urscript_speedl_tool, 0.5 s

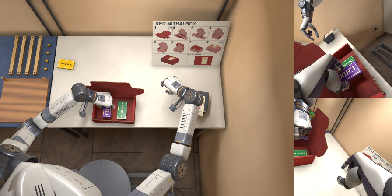R 97 1211 427, -23 96 17, -58 -27 77, 14, tips 15 26 124, 15 67 125, 6 43 74, -10 40 66, -22 39 59. L -218 1299 348, 0 100 0, -100 0 4, 25, tips 15 -19 124, 15 -73 125, 6 -45 63, -10 -43 56, -22 -42 51. Base. Camera 2188, 0 96 29, 100 0 0

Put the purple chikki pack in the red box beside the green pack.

speedl(in_tool([0.000, 0.000, 0.000, 0.00, 0.00, 0.00]), a=5) # right
rq_move(216) # right
set_thumb([0.000, 0.000, 0.000]) # right
set_index([0.000, 0.000, 0.000]) # right
set_middle([0.000, 0.000, 0.000]) # right
set_ring([0.000, 0.000, 0.000]) # right
set_little([0.000, 0.000, 0.000]) # right
speedl(in_tool([-0.003, -0.001, 0.077, 0.00, 0.00, 0.00]), a=5) # left
rq_move(227) # left
set_thumb([0.000, 0.000, 0.000]) # left
set_index([0.000, 0.000, 0.000]) # left
set_middle([0.000, 0.000, 0.000]) # left
set_ring([0.000, 0.000, 0.000]) # left
set_little([0.000, 0.000, 0.000]) # left
set_base([0.000, 0.000, 0.000])
